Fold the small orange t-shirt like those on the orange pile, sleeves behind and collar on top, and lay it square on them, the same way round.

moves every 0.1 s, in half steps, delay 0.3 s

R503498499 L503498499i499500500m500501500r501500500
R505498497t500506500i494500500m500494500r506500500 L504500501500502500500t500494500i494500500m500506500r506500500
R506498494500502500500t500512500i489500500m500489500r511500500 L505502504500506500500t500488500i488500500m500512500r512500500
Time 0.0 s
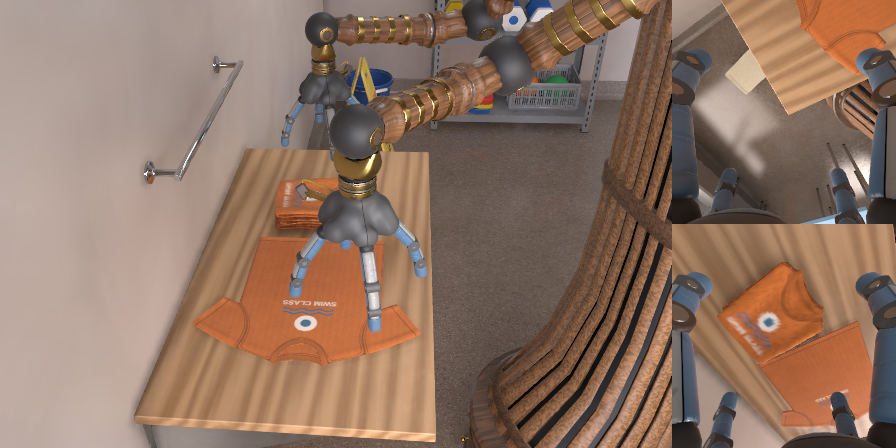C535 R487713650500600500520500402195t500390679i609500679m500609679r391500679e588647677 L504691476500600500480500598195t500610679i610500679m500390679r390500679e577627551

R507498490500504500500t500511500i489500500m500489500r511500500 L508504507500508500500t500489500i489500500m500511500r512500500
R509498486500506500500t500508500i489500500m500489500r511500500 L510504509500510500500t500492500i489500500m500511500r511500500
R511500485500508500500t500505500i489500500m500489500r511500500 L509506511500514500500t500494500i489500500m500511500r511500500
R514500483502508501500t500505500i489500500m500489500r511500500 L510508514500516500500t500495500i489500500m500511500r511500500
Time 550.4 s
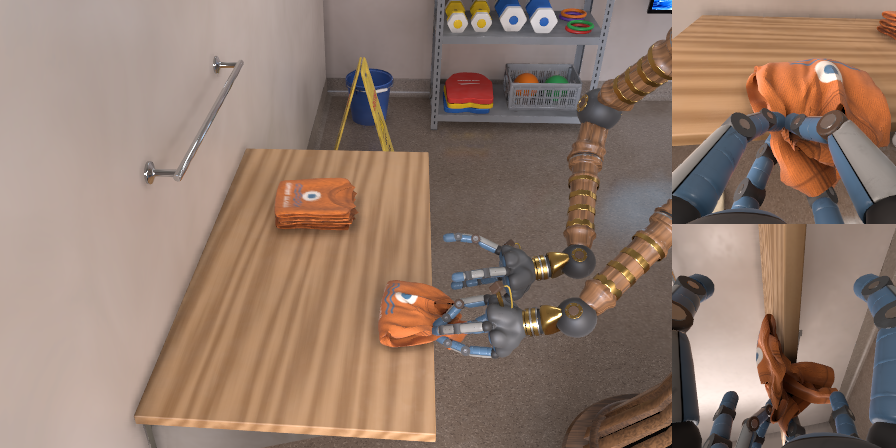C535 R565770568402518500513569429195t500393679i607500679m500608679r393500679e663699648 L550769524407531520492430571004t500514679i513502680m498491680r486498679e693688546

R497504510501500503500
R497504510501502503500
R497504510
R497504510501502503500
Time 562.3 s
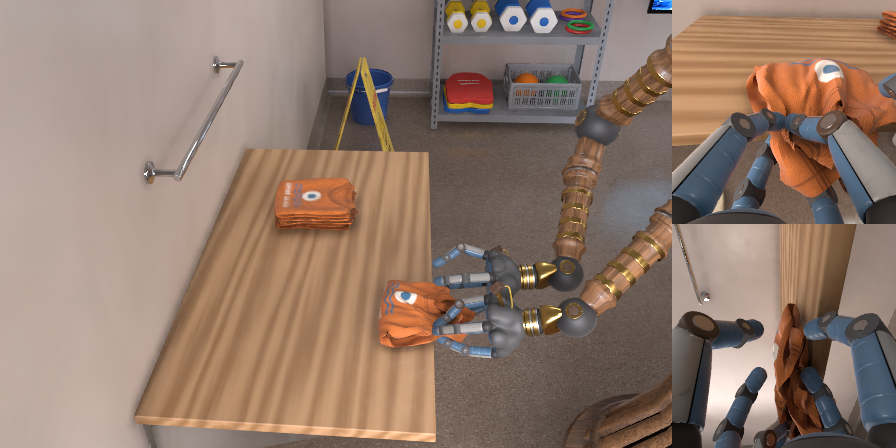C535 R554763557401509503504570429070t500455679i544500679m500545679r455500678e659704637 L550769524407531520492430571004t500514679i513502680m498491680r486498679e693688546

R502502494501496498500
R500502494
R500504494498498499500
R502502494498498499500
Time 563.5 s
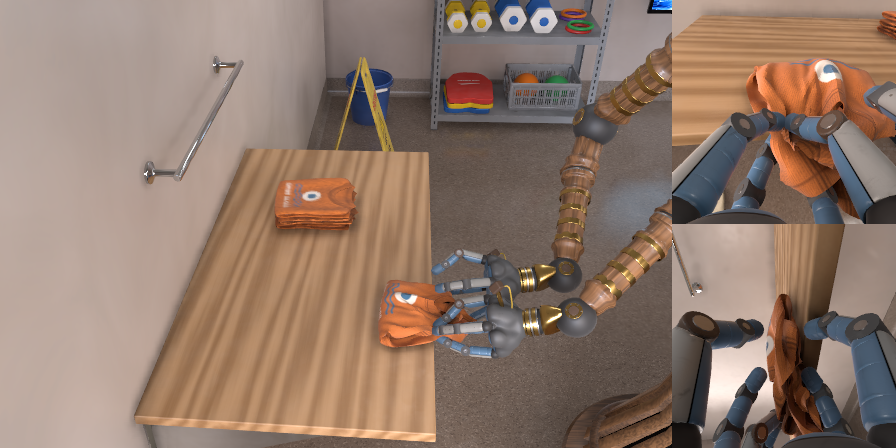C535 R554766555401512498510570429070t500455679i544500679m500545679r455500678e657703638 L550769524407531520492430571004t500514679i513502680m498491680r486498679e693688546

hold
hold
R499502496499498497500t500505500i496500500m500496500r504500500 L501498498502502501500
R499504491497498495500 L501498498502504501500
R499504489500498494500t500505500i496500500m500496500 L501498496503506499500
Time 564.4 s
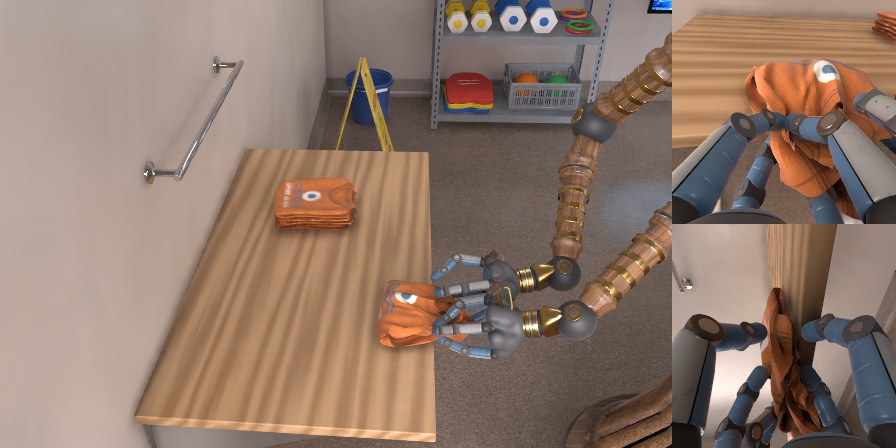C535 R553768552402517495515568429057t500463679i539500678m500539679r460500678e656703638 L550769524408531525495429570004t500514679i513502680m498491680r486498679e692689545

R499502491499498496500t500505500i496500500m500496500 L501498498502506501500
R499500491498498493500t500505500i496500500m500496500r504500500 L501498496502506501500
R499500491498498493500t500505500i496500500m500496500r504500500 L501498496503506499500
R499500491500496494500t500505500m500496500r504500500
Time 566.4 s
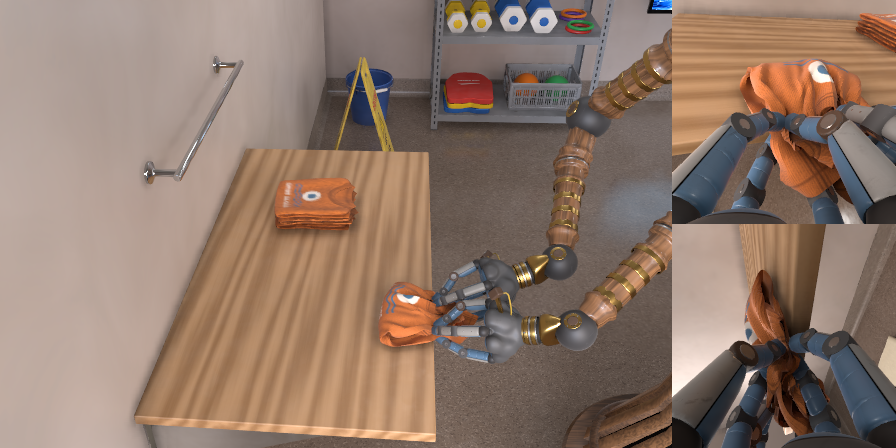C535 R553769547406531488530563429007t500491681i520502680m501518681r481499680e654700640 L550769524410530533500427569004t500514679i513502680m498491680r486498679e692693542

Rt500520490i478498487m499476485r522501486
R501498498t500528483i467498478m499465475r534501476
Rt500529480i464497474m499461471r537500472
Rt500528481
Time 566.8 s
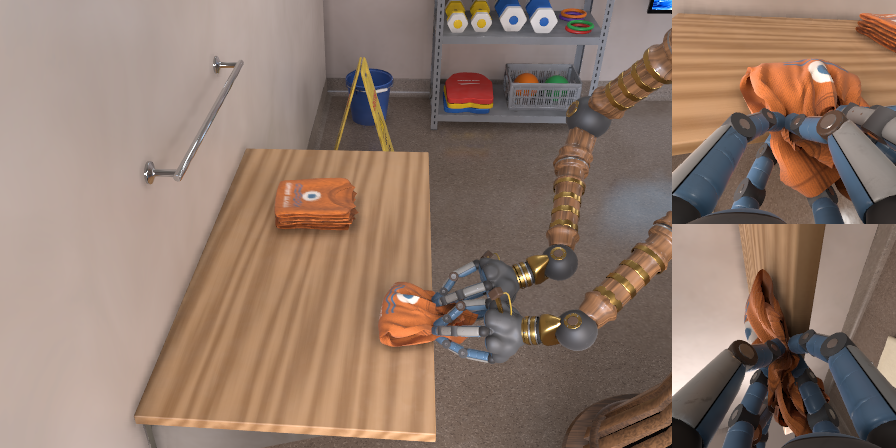C535 R552769547406530488530563429004t500492680i518503679m502515681r483501680e654700640 L550769524410530533500427568004t500514679i513502680m498491680r486498679e692693542

Ri465497475r536499473
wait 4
R501494498 L501494498
R500490500498500499500 L501490496
R499482502499500497500 L501482496501498498500
R499476502 L499478496499498497500
R497474501501500496500 L499474497499498497500
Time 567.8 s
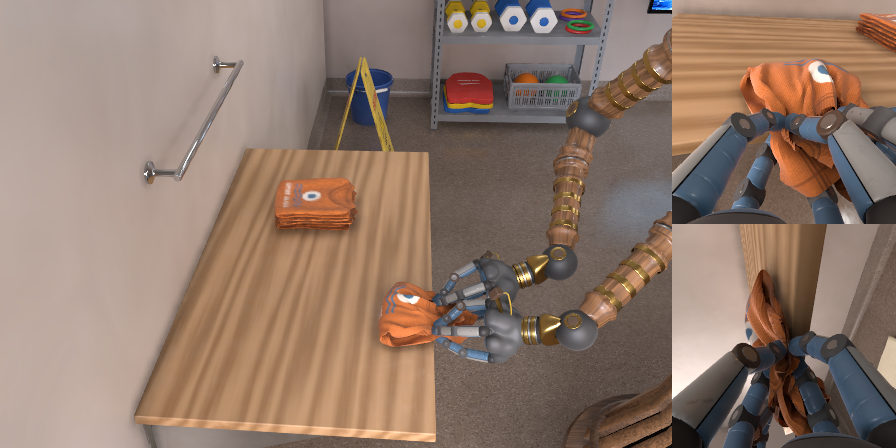C535 R552768547406530488530563428003t500492680i517503679m502515681r484501680e654700641 L550768523410530533500427568004t500514679i513502680m498491680r486498679e692692542

R495474503 L499474496499498496500
R494472505499500496500 L497474497
R495472503499500496500 L495472496499498496500
R493474502499502496500 L494472498499498496500
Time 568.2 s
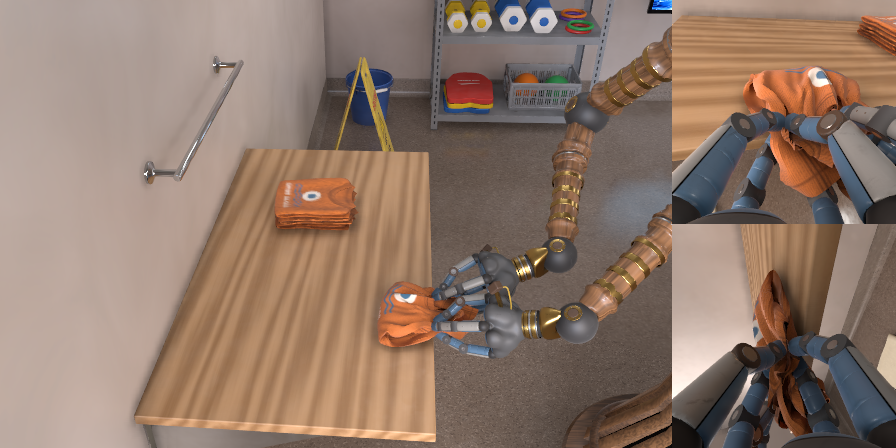C535 R552764547406533488531562428003t500492680i517503679m502515681r484501680e652697644 L550764523411532531498428569004t500514679i513502680m498491680r486498679e691688546

R492474504499502496500 L495472496499498496500
R492474504502500494500 L493474496499498496500
R491474503502500494500 L490474497498498493500
R491476503500502494500 L489476496498498493500
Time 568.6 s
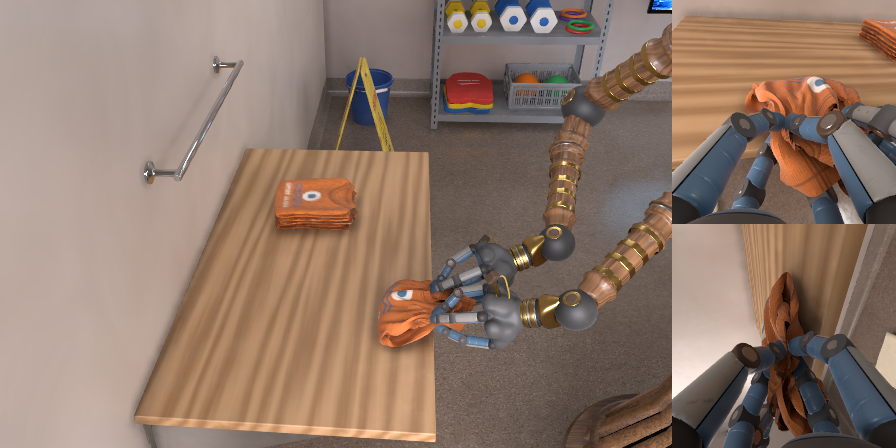C535 R550758549408536488533561428003t500492680i517503679m502515681r484501680e651694646 L548758522411536529494428569004t500514679i512502680m498491680r486498679e689684549

R491476501499502496500 L489478496499498496500m502538471
R494482500501500496500 L492484498499498496500
R496488499 L494486498
R498492499
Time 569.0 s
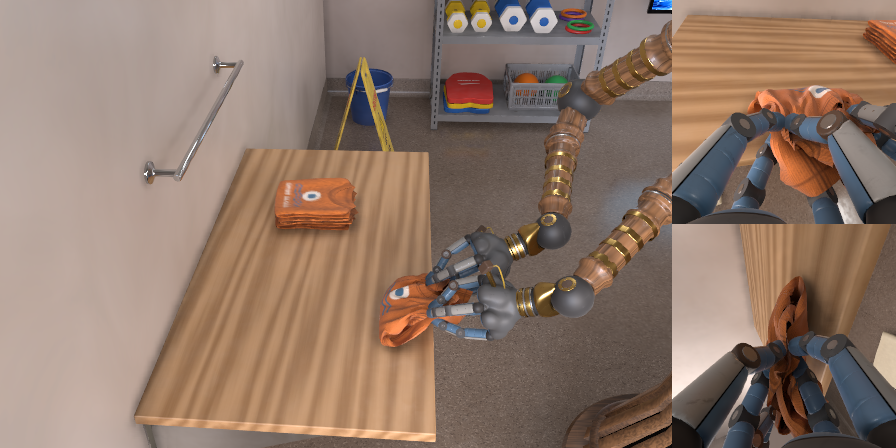C535 R548753550409540489535559428003t500493680i517503679m502515681r484501680e648691648 L546753522413540528490429570004t500514679i512502680m498491680r486498679e686679553

hold
hold
hold
hold
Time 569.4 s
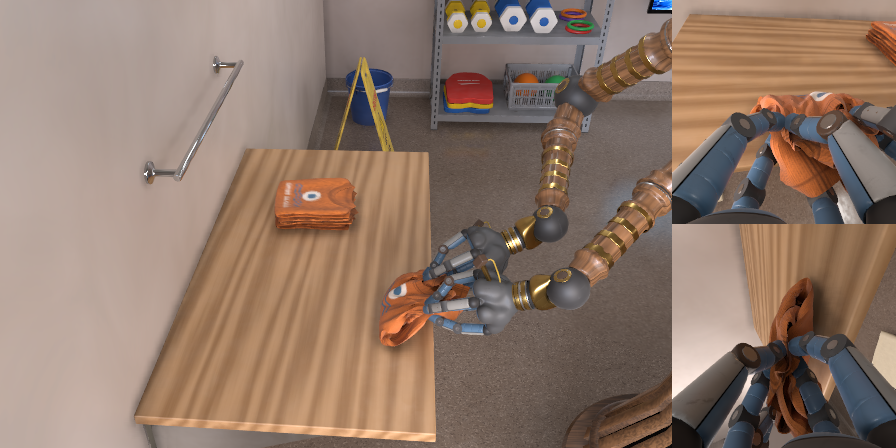C535 R547752550410541489536559428003t500493680i517503679m502515681r484501680e647689649 L545752522413541527489430570004t500514679i512502680m498491680r486498679e684677554

hold
R502500501 L503500499
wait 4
R499492497501500498500 L501492498
R496486499 L497486497501500498500
R494480500499502496500 L494480498499500496500
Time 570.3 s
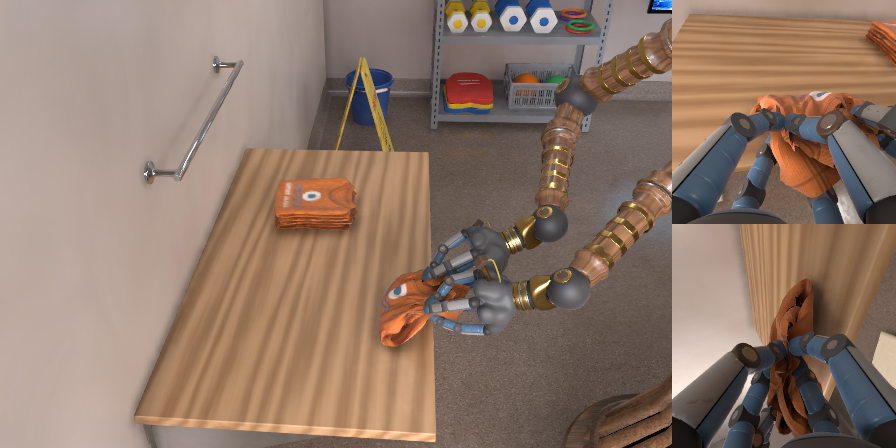C535 R547752550410541489536559428003t500493680i517503679m502515681r484501680e647689649 L545752522413541527489430570004t500514679i512502680m498491680r486498679e684677554

R493474502 L492476500499498496500
R491468501499500496500 L490468499499498496500
R489464503500498494500 L489464496500498494500
R489464501500500494500 L489462496500500494500
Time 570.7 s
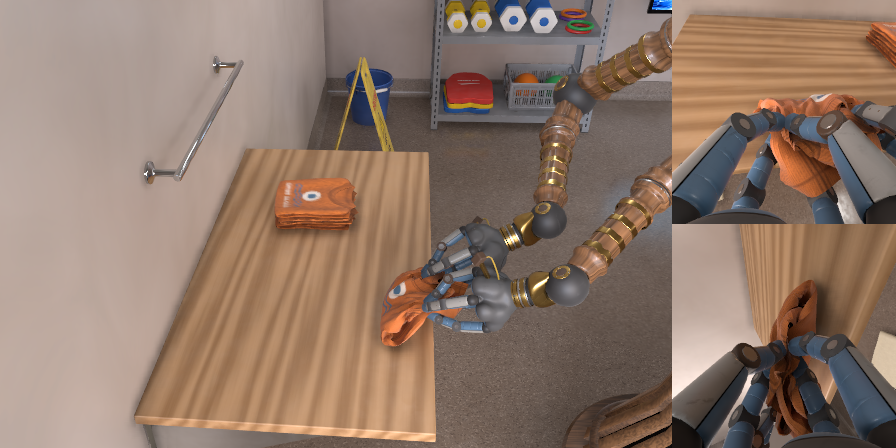C535 R545749551411543490537558427003t500493680i517503679m502515681r484501680e645687650 L544749522414543527487430570004t500514679i512502680m498491680r486498679e682673557

R490464499500500494500 L490464497498500493500
R491462501500500494500 L490464497498498493500
R491460501500500494500 L490462497499498496500
R493462502 L492462498499500496500
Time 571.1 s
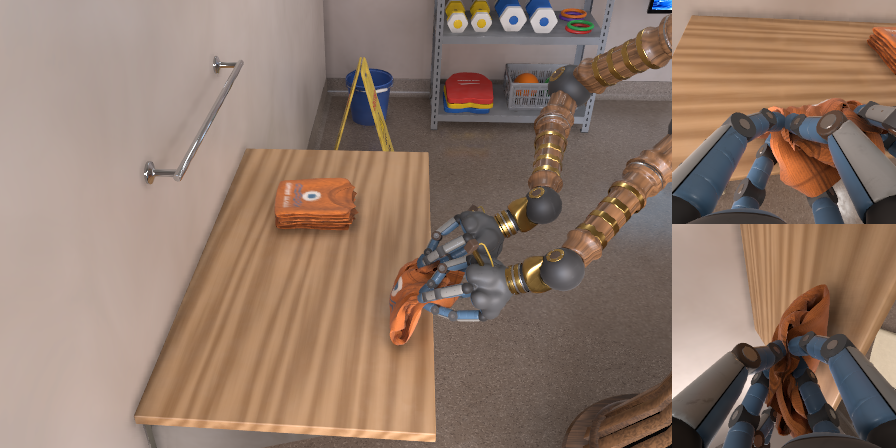C535 R543741551413548489540556427003t500493680i517503679m502515681r484501680e641682652 L541741522416548526483432571004t500514679i512502680m498491680r486498679e677666560

R494462500499500496500 L492462498499500496500
R494462500 L492462498
R492462500501500496500 L494462498499498496500
R494462498501500496500 L495460496
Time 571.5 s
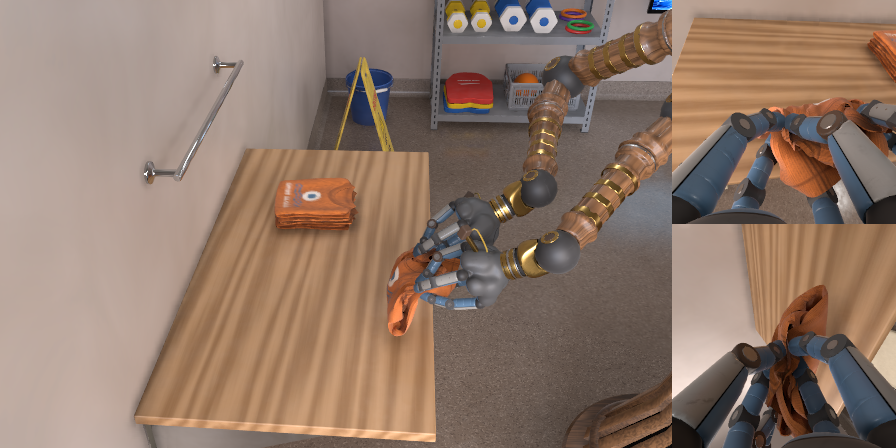C535 R541734552414551489542554427003t500493680i517503679m502515681r484501680e638676654 L539734522417551525480433571004t500514679i512502680m498490680r486498679e673657564

R494462500499500496500 L495462496499500496500
R496466499 L495466496
R496470499501500498500 L497470497501498498500
R499476497501500498500 L499478497501498498500
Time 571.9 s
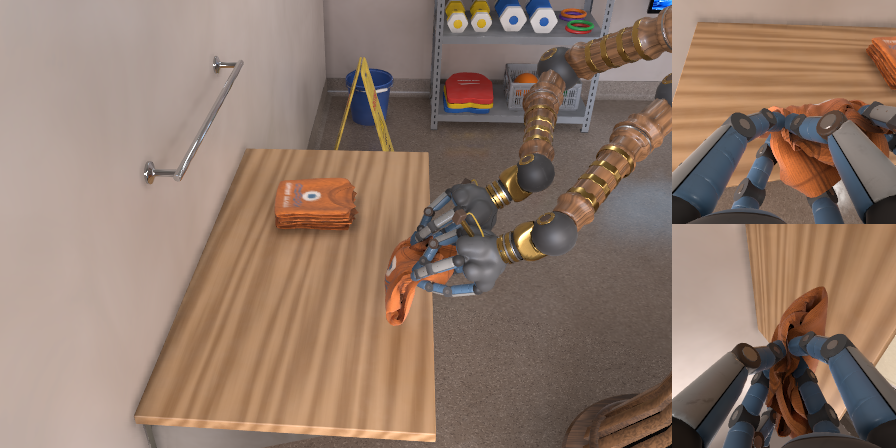C535 R539726552416553489544553427003t500493680i517504679m502515681r484501680e635671656 L537726522419553524478434571004t500514679i512502680m498490680r486498679e670650566

R501482498 L501484498
L501490498
hold
hold
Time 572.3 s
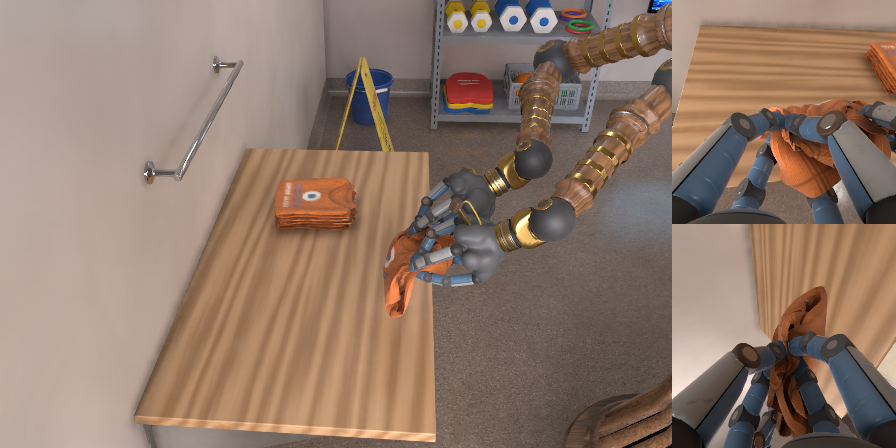C535 R538720552417555488545552427003t500493680i517504679m502515681r484501680e633668657 L536720522420555523476434571004t500514679i512502680m498490680r486498679e668645567

hold
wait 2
B500499500
B502494500
B505488501
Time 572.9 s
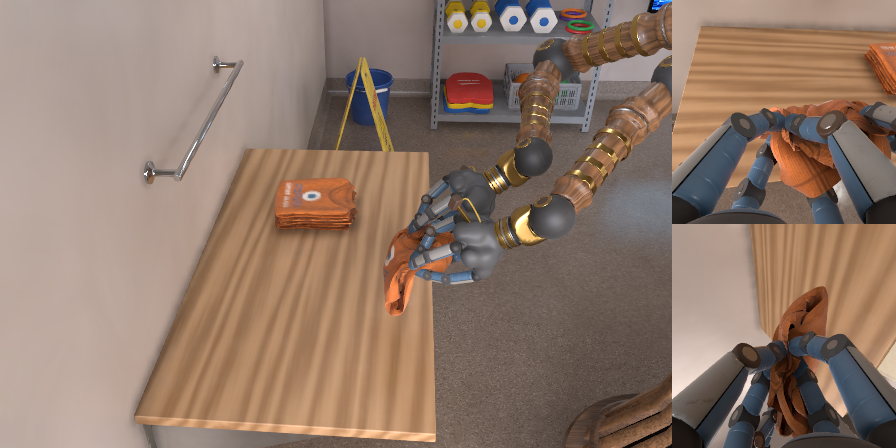C535 R538720552417555488545552427003t500493680i517504679m502515681r484501680e633668657 L536720522420555523476434571004t500514679i512502680m498490680r487498679e668645567

B508481502
B511475502
B514469502
B516465503
